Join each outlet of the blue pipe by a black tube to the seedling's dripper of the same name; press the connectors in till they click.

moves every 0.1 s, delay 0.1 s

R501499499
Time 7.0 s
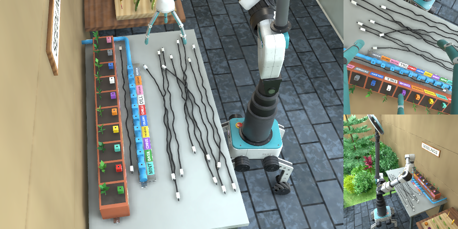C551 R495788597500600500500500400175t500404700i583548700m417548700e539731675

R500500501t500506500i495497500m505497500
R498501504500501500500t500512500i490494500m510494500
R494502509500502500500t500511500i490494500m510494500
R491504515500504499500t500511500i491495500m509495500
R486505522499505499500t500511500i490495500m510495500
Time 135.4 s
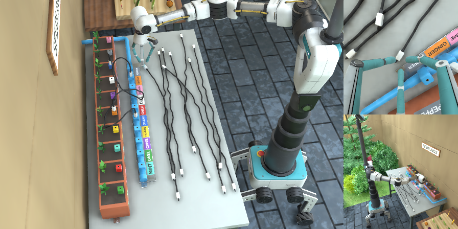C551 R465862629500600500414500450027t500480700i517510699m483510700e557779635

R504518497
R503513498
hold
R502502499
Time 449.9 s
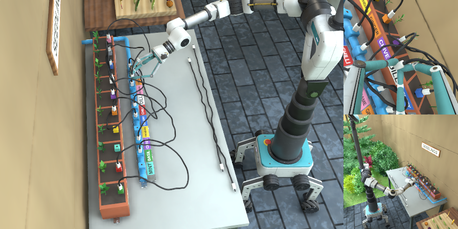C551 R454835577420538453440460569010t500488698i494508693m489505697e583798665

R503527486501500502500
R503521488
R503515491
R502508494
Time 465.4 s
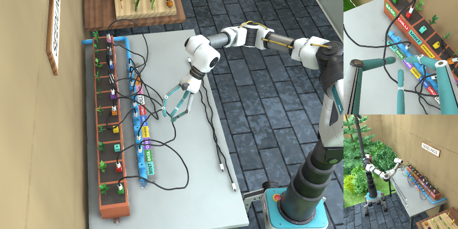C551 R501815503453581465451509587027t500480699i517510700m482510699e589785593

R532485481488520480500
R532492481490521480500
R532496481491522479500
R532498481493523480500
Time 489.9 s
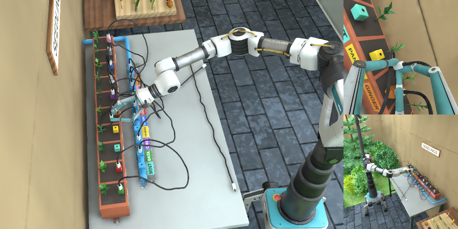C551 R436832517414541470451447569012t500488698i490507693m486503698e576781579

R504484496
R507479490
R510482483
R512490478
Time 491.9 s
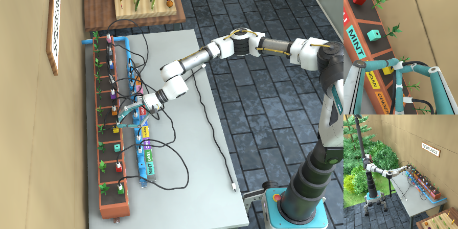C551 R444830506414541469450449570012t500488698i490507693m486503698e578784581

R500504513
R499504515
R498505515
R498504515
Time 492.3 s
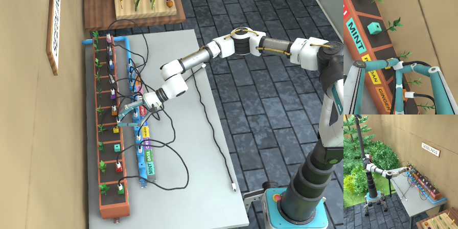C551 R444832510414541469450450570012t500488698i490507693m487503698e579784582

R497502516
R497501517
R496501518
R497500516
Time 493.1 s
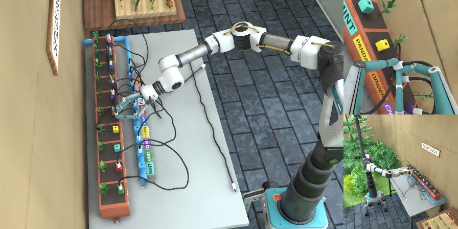C551 R441835522415541469450450570012t500488698i490507693m487503698e579779584

hold
hold
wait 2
R504499496
hold
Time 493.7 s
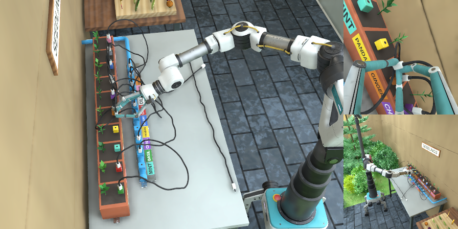C551 R440834523415541469450450570012t500488698i490507693m486503698e579779584

hold
hold
R504495496
R506491494
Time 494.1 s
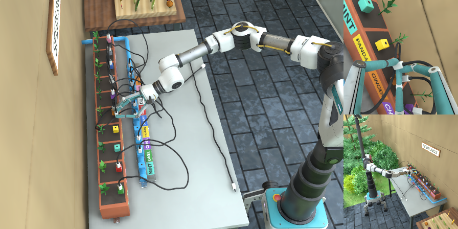C551 R441835522415541469450450570012t500488698i490507693m486503698e579779585

R507486492
R508485491
R506484487
R504484484
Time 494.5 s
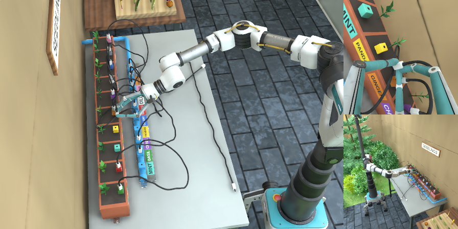C551 R442831520415541469450450570012t500488698i490507693m486503698e580779586

R501486480
R500489479
R499494477
R498499477
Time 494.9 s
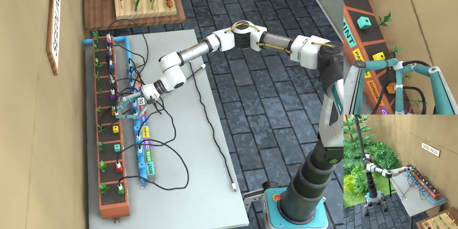C551 R442826515414541469450450570012t500488698i490507693m486503698e579778584

R498501479
R498501483
R499500489
hold
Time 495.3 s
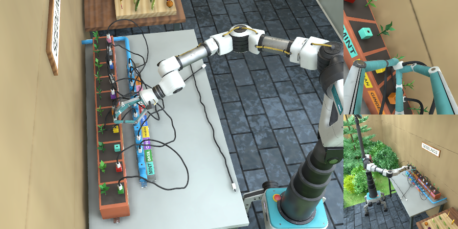C551 R441827508415541469450450570012t500488698i490507693m486503698e576780580

R502499497
R502499498
hold
hold
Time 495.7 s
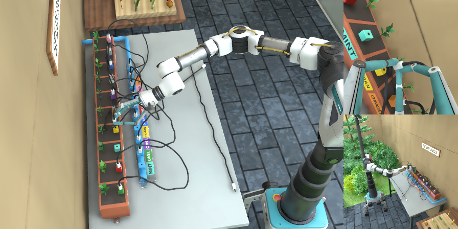C551 R441827507415541469450450570012t500488698i490507693m486503698e576780579

hold
R501499499
hold
R501499499
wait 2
R501499499
R499500502
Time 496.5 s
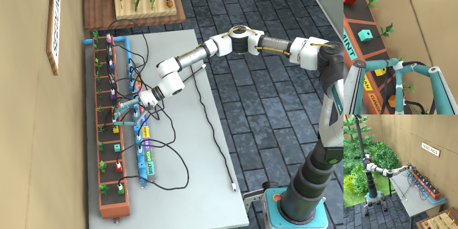C551 R440827507415541469450450570012t500488698i490507693m486503698e576780579

R496502505
R495504507501500500500
R496506506
R498509504
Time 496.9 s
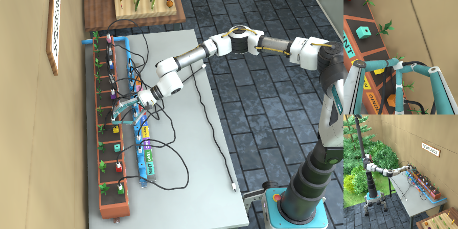C551 R439828509415541469450450570012t500488698i490507693m486503698e575779579

R501512500
R505510496
R507505493
R509501491
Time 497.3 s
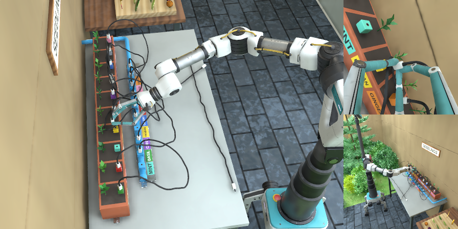C551 R438831510415542469450449570012t500488698i490507693m486503698e575781578

R508500492
R506499494
hold
hold
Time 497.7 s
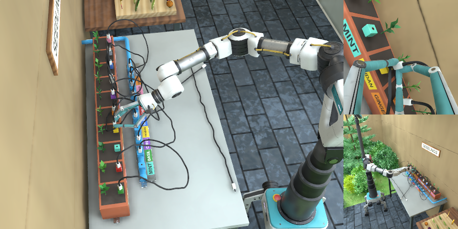C551 R440832507415542469450449570012t500488698i490507693m486503698e576782578

hold
hold
hold
R503499498500500501500
R503500497499500501500
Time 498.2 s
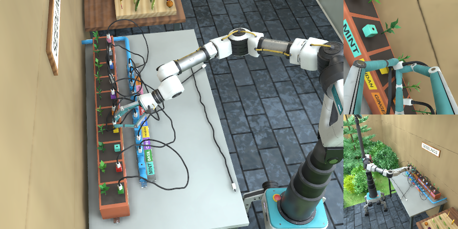C551 R440832507415542469450449570012t500488698i490507693m486503698e576782578

R503502497
R503504498
R502506498
R502507498
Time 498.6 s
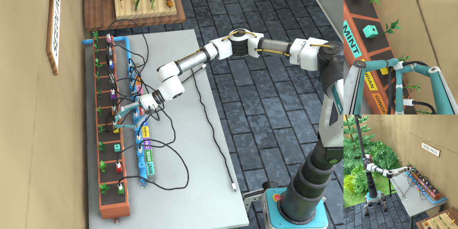C551 R440832507414540468450450571012t500488698i490507693m486503698e576784578

R502506498
R502507499
hold
hold
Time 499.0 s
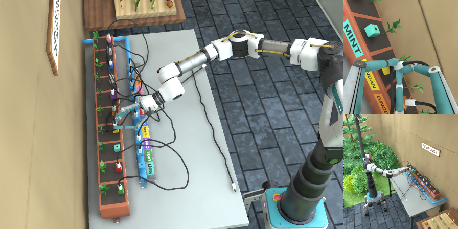C551 R441834507414540468450450571012t500489698i491508693m487504698e576785578

hold
R502508499t500539481i475472478m548475471
R502510499499500499500t500547474i465467468m557470460
R502512499t500548473i464466466m559469458
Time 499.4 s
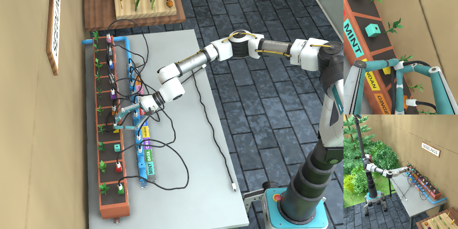C551 R441835507414540468450450571012t500489697i491508693m487504698e576785578

R501513499t500548473m559469457
R502515498
R502517499
R502517499
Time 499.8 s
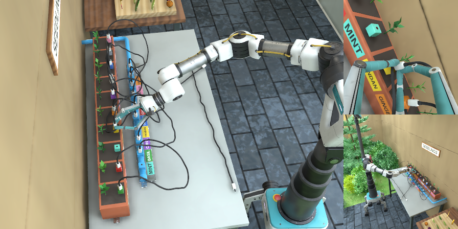C551 R441835507414539467450451571012t500491696i490509692m487505698e576785577

hold
hold
R501517499502500499500
R502515499
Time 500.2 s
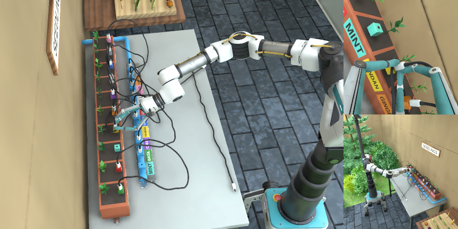C551 R441836507414539467450450571012t500491696i490509692m487506697e576786577

R502516498502501499500
hold
R502516499
hold
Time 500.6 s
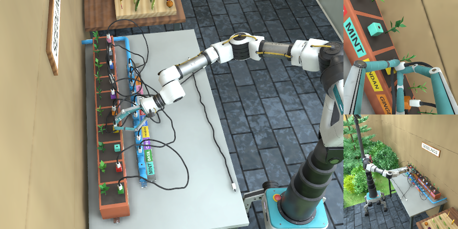C551 R441837507413539468451449571012t500492696i490510692m487506697e576787576

hold
R501507499t500541478i469466471m555469463e499495501
R501499498t500538481i472468475m552471467
R501496498t500536483i475470478m549473470
R501495498t500535484i477471480m548475472
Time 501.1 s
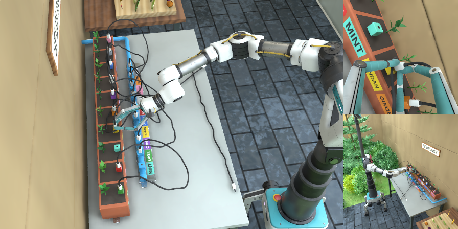C551 R441836507414540469451449571012t500491696i490510692m486505698e576786577

R502495497t500534484i478472481m547476473
Rt500534484i479473482m546477474
R502496497i480474482m545477475
Rt500533485i480474483m544478476
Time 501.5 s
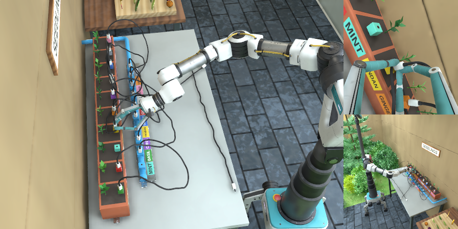C551 R441836507414541469450450571013t500490697i490508692m486504698e576785577

hold
Rt500532486i480478484m543479477
Rt500523491i490484491m533485485
Rt500503499i511496502m512497497
Rt500489502i526505506m496506501
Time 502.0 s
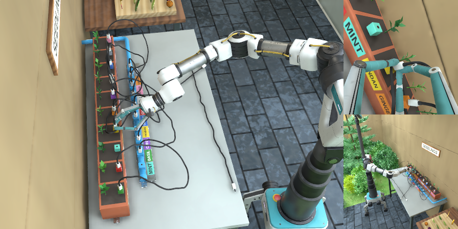C551 R441836507414541469451449571013t500489697i490508693m486504698e576785577

Rt500487502i527506507m493508502
Rt500488501i527504506m491508501
Rt500496500i523500504m496503500
Rt500501500i521499503m499500500
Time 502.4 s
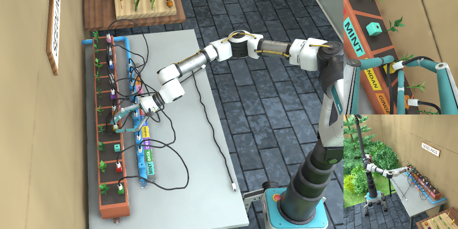C551 R441836507414541469451450571032t500474699i511514698m479513699e576785577

R502496496499500500500i520498503
R502495496494502498500i520498502
R502495496487506496500t500502500i519499502
R502494496482508494500i518499502
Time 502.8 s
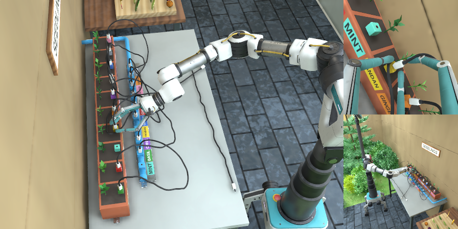C551 R441836507414541469451452573034t500476700i517512699m479512699e576785578

R503494497481509494500
R505493499487506496500
R509493501493503498500i507501501
R515489503i504501500m501499500
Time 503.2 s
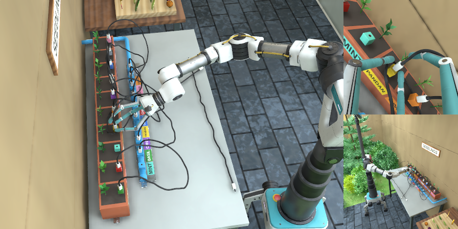C551 R441835507414540469456472585040t500477700i529511701m479512699e577789578

R520485506t500503500i498502499m502498500
R526479506501500499500i492500499m503498500
R529475508501500498500i493499499
R533469509502500496500i494497499
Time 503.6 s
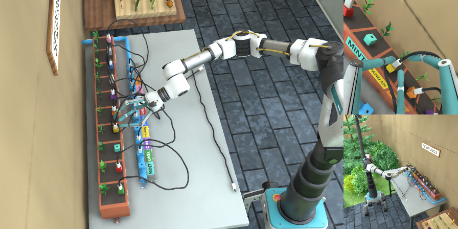C551 R447830509414541469456473586032t500480700i522512700m482511699e581788583

R534467511503500494500t500506498i493496498m507496498
R535462511503500492500t500501500i497499500m501500500
R535459510503500492500t500498500
R536453509503500491500t500497501m497502501
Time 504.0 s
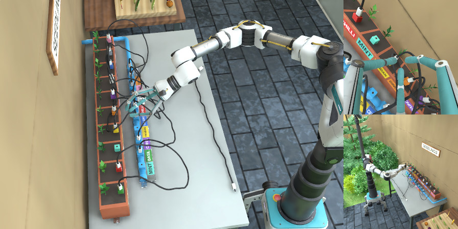C551 R458820513417547470455474585021t500483699i516509699m486508698e587782592

R536450508503500491500
R535447508503499491500
R533449507503499492500
R527458505502499494500
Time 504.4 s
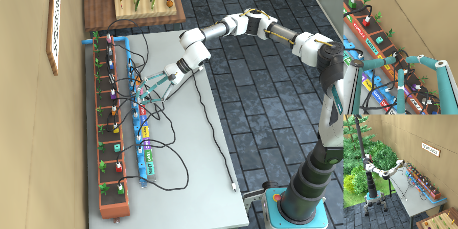C551 R472801517423557472452476584027t500480700i517510700m483510699e591772599

R519470502502500495500
R511484500
hold
R502498499
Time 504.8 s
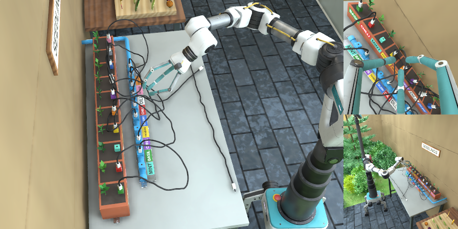C551 R478792519426562473450477584027t500480700i517510700m483510699e592766601

hold
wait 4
R500499499
hold
hold
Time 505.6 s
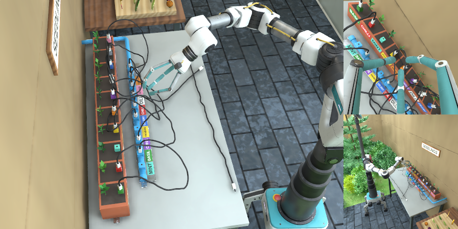C551 R478791519426562473450477584027t500480700i517510700m483510699e592765601

hold
hold
R501501501
R500505505499502499500
R499511513499504498500e507500506
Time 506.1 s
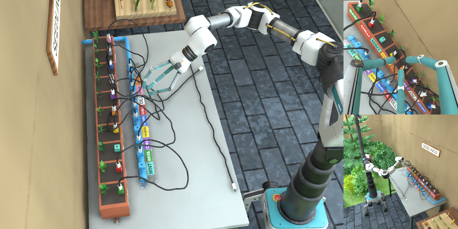C551 R478791519426562473450477584027t500480700i517510700m483510699e592765601

R499518523498507497500e510501508
R499524533496510495500e514502511
R500532541494512493500e517506512
R501538546491515492500e519507513
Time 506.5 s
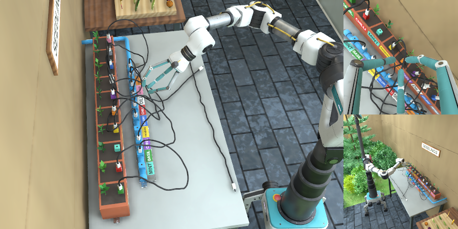C551 R477799528427564477457482589027t500480700i517510700m483510699e595766603

R504539543487517491500e521508514
R508533533481518491500e519507512
R509520513475517492500e515506509
R509507494470516492500e512504507
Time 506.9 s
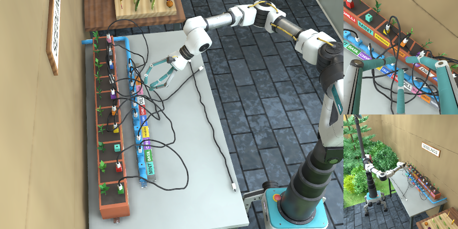C551 R478812543430569480475503597027t500480700i517510700m483510699e602768608

R508493476465515492500e507503504
R508481463460515491500e504503502
R507470454455514490500e502503501
R507461450451515488500e502503501
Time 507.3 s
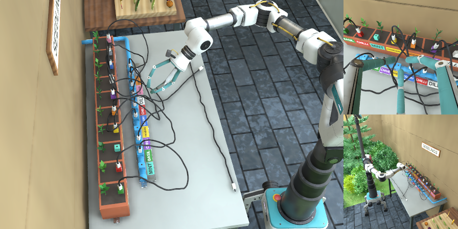C551 R481809534432564464496546589027t500480700i517510700m483510699e604769609

R507453451448515486500e499502499
R506447454446515483500e499503499
R505443460443516480500e499503499
R502440467441516476500e499504499
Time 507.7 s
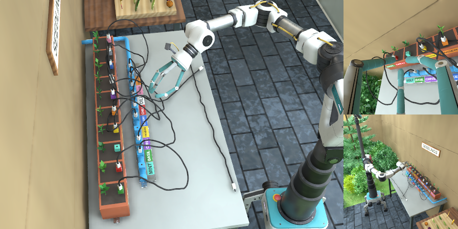C551 R483792516433546441522588543027t500480700i517510700m483510699e604769609

R499438475438516472500e501505500
R496437484437515470500e501505500
R493439493435515467500e500506499
R488443503434514464500e500507499
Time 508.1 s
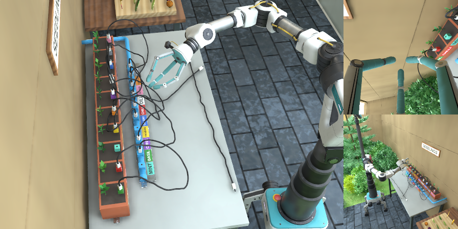C551 R482768507431520430555578469027t500480700i517510700m483510699e603769609

R484449511432514462500
R480457519431513460500
R477467526431513458500
R474478532430512457500
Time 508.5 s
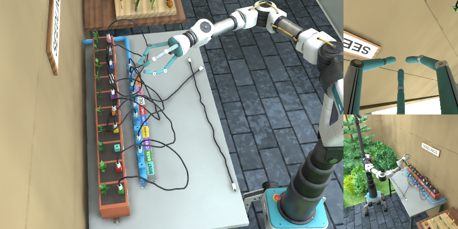C551 R475750512424498436565498424027t500480700i517510700m483510699e603769608

R472491536430513456500
R472505538430513455500
R473518538430515455500e498505498
R477532536431516455500e499504499
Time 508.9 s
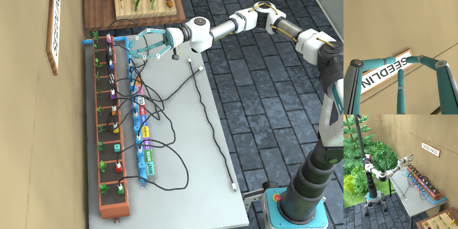C551 R465747525414495450534421449027t500480700i517510700m483510699e603770608

R481545532432518455500e499504499
R487557528434519454500e499503499
R495567523436522454500e499502499
R504577522441525453500e500499500
